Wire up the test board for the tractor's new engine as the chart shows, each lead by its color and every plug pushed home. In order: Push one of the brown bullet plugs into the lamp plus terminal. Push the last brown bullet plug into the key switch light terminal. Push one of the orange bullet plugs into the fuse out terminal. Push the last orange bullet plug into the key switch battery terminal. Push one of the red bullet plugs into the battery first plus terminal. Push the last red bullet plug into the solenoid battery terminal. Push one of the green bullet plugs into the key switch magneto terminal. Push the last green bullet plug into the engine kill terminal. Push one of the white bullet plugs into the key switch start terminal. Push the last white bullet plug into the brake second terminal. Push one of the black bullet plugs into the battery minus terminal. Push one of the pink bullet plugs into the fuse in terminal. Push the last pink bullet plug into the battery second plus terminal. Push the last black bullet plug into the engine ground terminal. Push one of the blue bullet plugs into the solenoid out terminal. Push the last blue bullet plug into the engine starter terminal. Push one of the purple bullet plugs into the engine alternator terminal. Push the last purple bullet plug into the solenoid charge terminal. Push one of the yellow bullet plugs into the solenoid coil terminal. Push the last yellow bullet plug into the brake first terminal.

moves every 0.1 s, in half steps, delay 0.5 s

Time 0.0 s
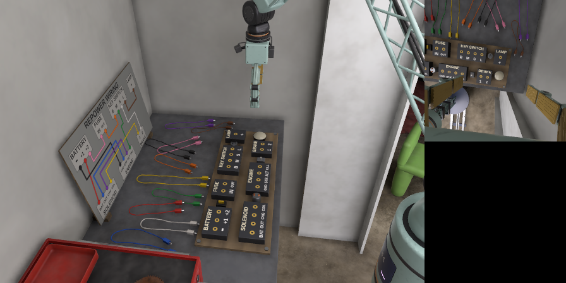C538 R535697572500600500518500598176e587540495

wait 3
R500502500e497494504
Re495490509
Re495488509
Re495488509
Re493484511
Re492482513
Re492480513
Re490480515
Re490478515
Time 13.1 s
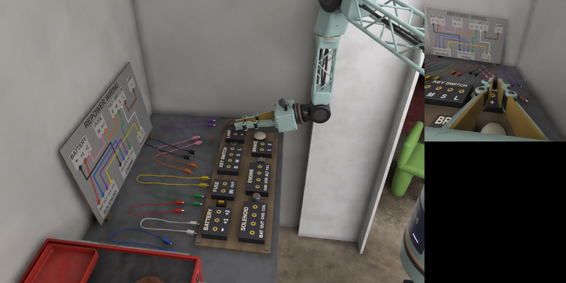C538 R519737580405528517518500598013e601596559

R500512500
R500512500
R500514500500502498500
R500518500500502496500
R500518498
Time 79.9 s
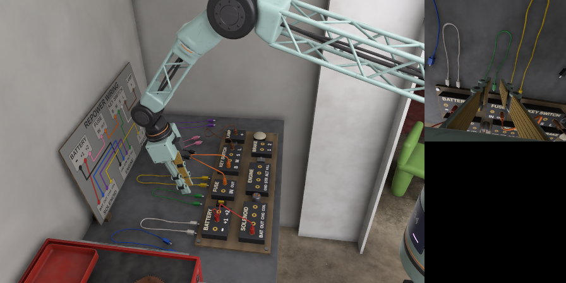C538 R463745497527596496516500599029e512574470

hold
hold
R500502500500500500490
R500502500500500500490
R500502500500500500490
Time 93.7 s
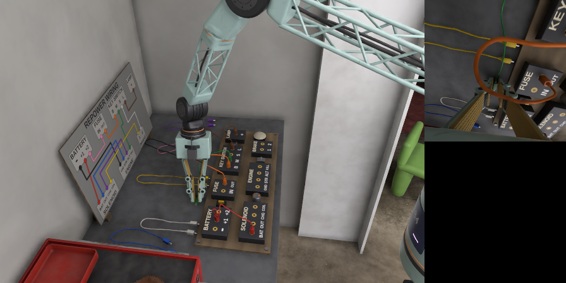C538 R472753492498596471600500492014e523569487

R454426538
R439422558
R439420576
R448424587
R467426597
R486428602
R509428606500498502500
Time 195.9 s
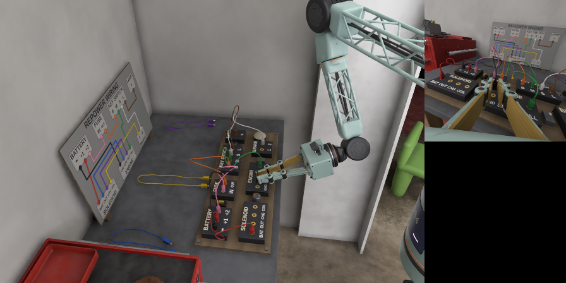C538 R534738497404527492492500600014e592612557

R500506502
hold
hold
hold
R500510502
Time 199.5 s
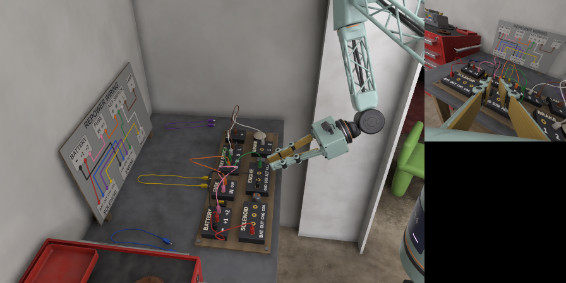C538 R545719498410542491485488598023e604579556

R481470492530478468500
R478472487530476466500
R470476484530478466500
R464482482528478466500
R457486479526480469500
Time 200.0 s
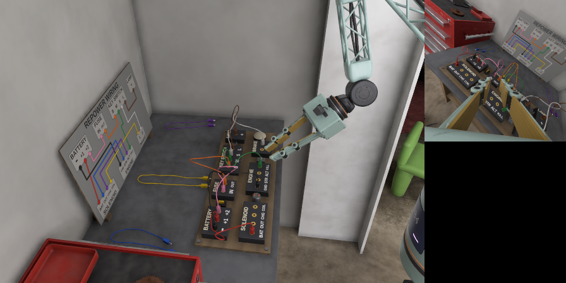C538 R543708497422562491465469589029e594543537

R451488478522482469500
R445492474519484472500
R436496471517486474500
R428498468515492474500
R423498465513494476500
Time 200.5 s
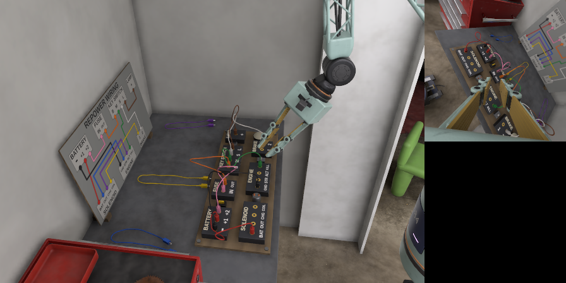C538 R537701494441581495441461570029e579514504

R415500462511498476500
R404500459507504477500
R394502454506508479500
R386500453502516482500
R382498456498524484500
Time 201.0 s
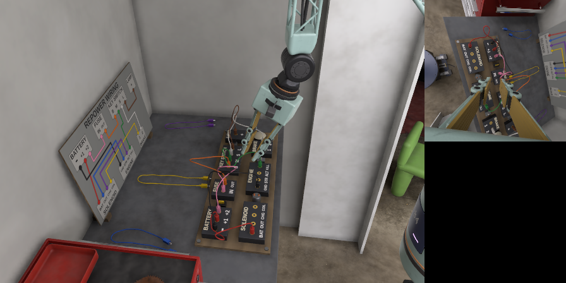C538 R521699487466594503420469552029e563503474

R385504449494532487500
R385514449493540491500
R387520451491548491500
R392530453489558491500
R402544457489568493500
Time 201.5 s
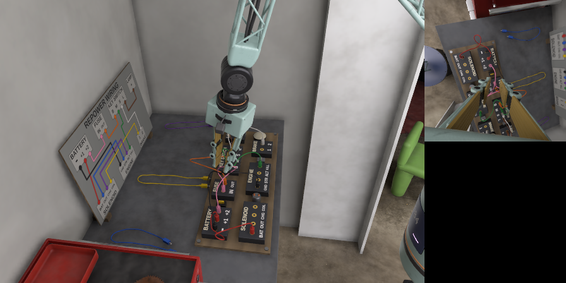C538 R494700475487599510418484555029e546507450

R415554466491572493500
R432564474493574493500
R445574478497576492500
R456582483499576492500
R464588486501576492500
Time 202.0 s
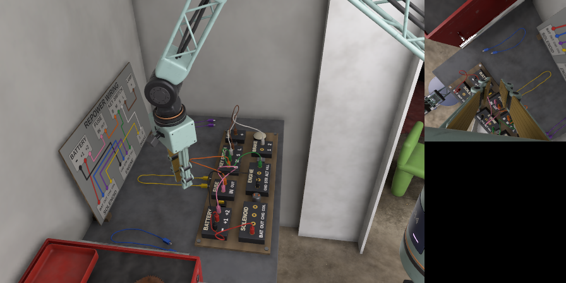C538 R463703460505600504446499584029e527524440

R473598493503572492500
R479598496503560492500
R490582499502540496500
R498556502502520502500
R503526506502508504500
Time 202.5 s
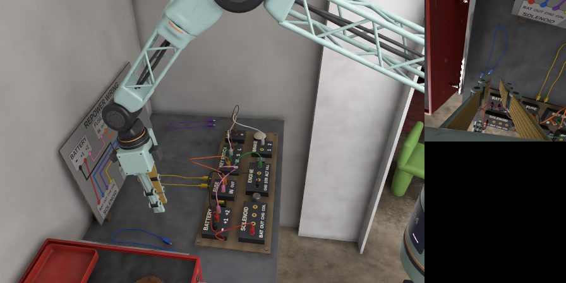C538 R445720451516598493514505599029e511552440

hold
R501502506
hold
hold
hold
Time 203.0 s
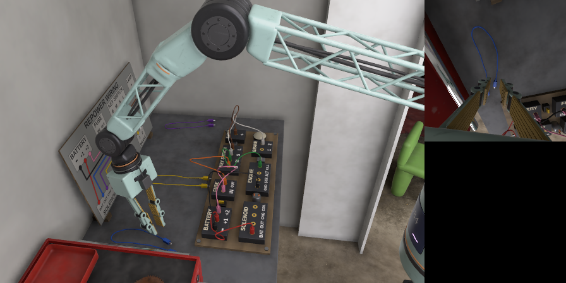C538 R439742449520597487557499582029e503575442

hold
hold
R513510494
R524520485
R524534483
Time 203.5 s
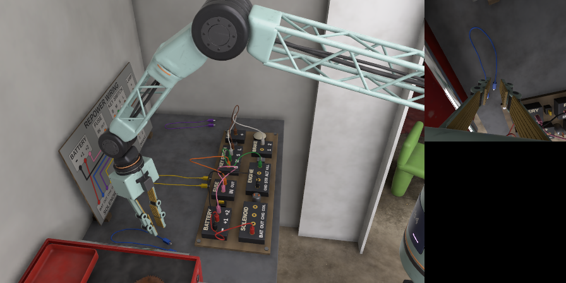C538 R440743450519597487558500582029e503575442

R520542485498498498500
R513540490
R503530496500500500500
R500514498
R500506500
R500504500500500500471
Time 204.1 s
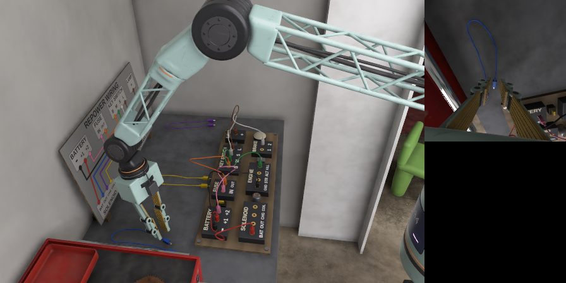C538 R444747447519597487558500582029e502575442

hold
hold
hold
hold
hold
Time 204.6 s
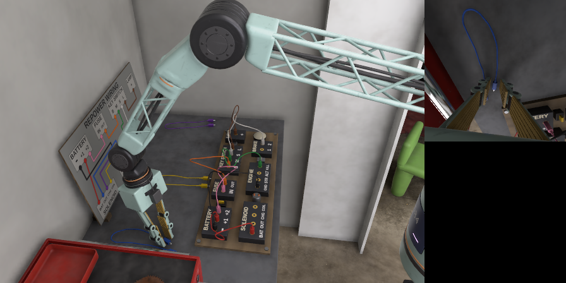C538 R445753446519597487557500582029e501579441

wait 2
R500472502500498500500
R500436502498490502500
R500402500497466508500
R502390500495442513500
R504396500498426514500
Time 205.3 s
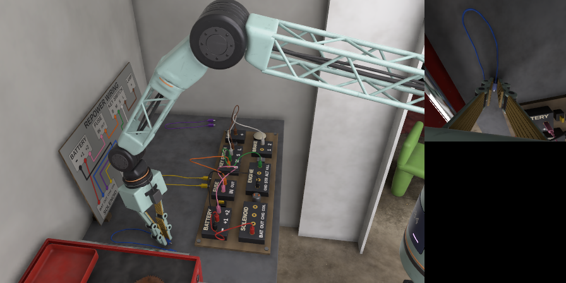C538 R445754446519597487557500582013e501579441

R506410501500422514500
R510422501502422514500
R514428502504422514500
R523434503508422515500
R535442504510424515500
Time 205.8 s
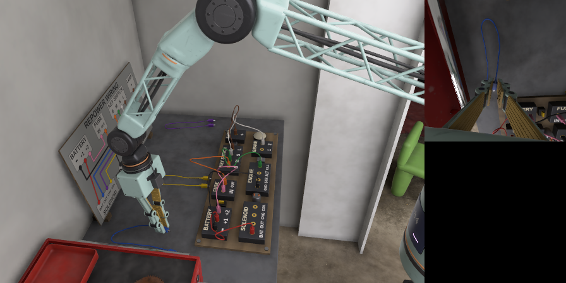C538 R445735446515598489535505593013e507562440

R551452506514424514500
R569460508514426514500
R596472511514430514500
R612480513512436515500
R596490509507454511500
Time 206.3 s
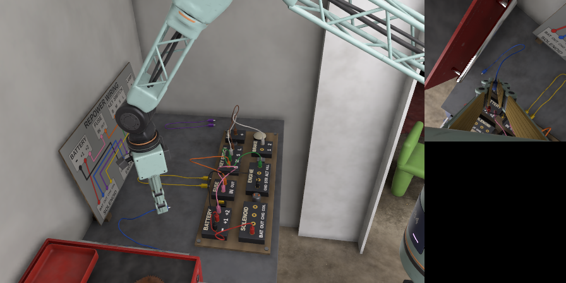C538 R449714447503600499461502592013e518537434

R569496508503474506500
R556502511500484502500
R558504509498486504500
R571502505495486511500
R592500509490486517500
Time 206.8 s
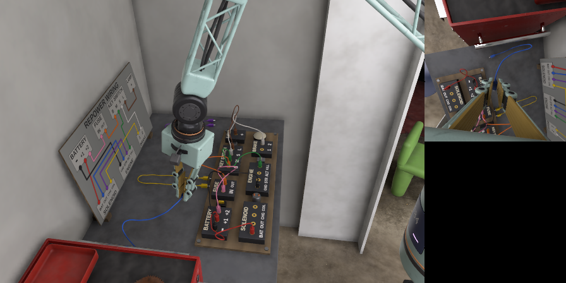C538 R471704449482598508413481545013e534514433

R610502509483488522500
R599502506475498523500
R583504502470504522500
R565510504468508520500
R546514513466514522500
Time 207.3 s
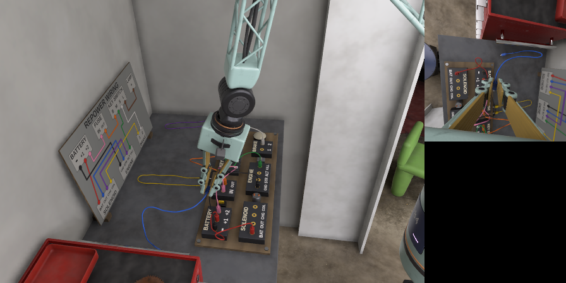C538 R488703452472596504408473527013e542508440

R530516518463518525500
R522520517461520525500
R516522516459520525500
R514526512459522525500
R519528504458522521500
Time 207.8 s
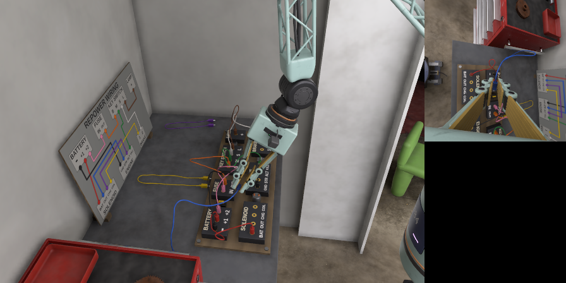C538 R511703454454588489414459532013e549512467

R523528493458520519500
R523530487460518517500
R519534488461516515500
R514536486461516515500
R515538488463516514500
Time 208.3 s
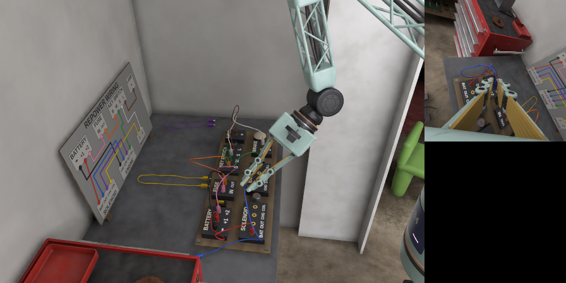C538 R519708458432568473434459563013e553537504

R509542493466516516500
R505550495470514516500
R502554500472512516500
R502552500477510513500
R502554500485508510500
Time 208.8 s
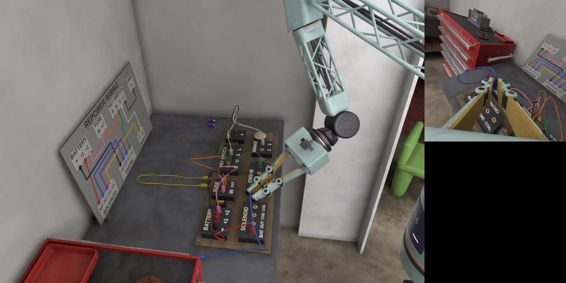C538 R524716456418547466452479585013e558573529

R500538500
R500516500
hold
hold
hold
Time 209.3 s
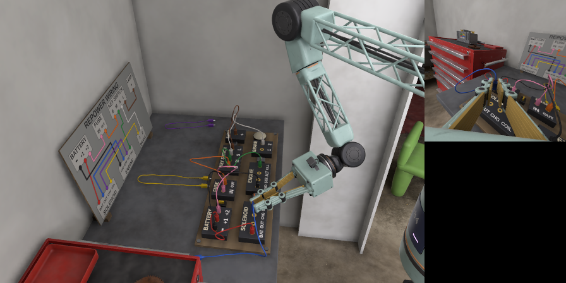C538 R526729455409525466464498593013e562613541

hold
hold
hold
hold
hold
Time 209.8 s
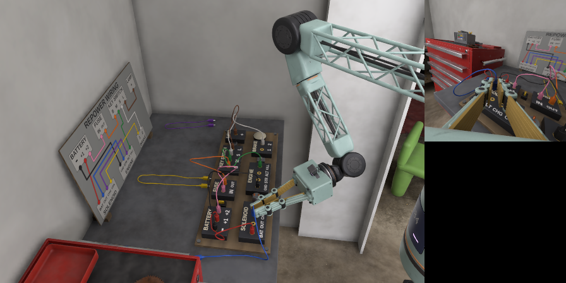C538 R526734455408523468467500594013e563621541

R498506498
R498514498498500500500
R500522498
R502526500
R502524500
R500522500
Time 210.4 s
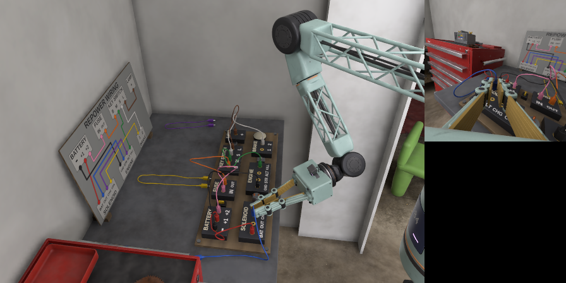C538 R526734455408523467466500594013e563621541

R500518500
R500514498
R500512500
R500512500
R500514500502500498500
